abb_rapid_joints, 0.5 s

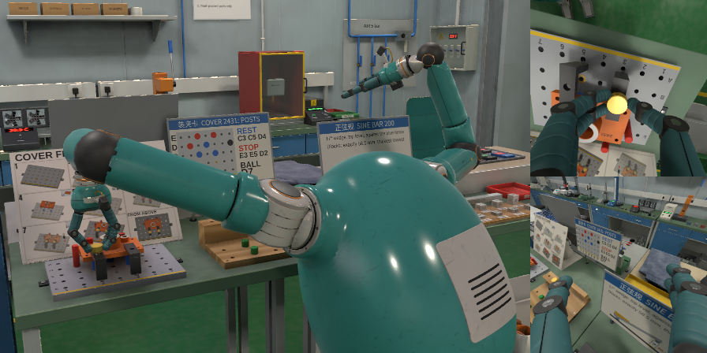R joints 31 89 70 113 96 -96 102, 405 -424 403, 89 21 -42, 28 -96 11, 126, tips 0 -75 146, 12 74 147, -12 74 147. L joints 137 83 -110 87 -66 82 108, 551 354 92, 0 -2 -100, 16 99 -2, 22, tips 0 20 144, 12 -18 146, -12 -20 146. Torso joints 379. Base. Camera -642 957 547, 70 -68 -23, -70 -72 -1
T_ROB_R: MoveAbsJ [31.4,88.8,70.1,113.2,95.7,-96.5,102.4], vmax, fine, tool0;
T_ROB_R: g_MoveTo 126.1;
T_ROB_R: Set_thumb [0.0,-74.9,145.6];
T_ROB_R: Set_index [11.5,73.6,146.7];
T_ROB_R: Set_middle [-11.5,73.6,146.7];
T_ROB_L: MoveAbsJ [137.3,82.6,-110.4,87.2,-66.3,82.2,107.5], vmax, fine, tool0;
T_ROB_L: g_MoveTo 21.8;
T_ROB_L: Set_thumb [0.0,19.8,144.5];
T_ROB_L: Set_index [11.5,-18.2,145.7];
T_ROB_L: Set_middle [-11.5,-20.1,146.2];
Set_torso [378.8];
Set_base [0.0,0.0,0.0];

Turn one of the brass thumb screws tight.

T_ROB_R: MoveAbsJ [31.5,89.1,70.1,112.9,95.7,-96.5,102.4], vmax, fine, tool0;
T_ROB_L: MoveAbsJ [133.4,81.3,-104.6,85.4,-68.4,85.7,39.8], vmax, fine, tool0;
T_ROB_L: g_MoveTo 6.3;
T_ROB_L: Set_thumb [0.0,7.7,140.5];
T_ROB_L: Set_index [11.5,-8.7,142.6];
T_ROB_L: Set_middle [-11.5,-9.8,143.1];
Set_torso [377.2];
Set_base [0.0,0.2,0.0];
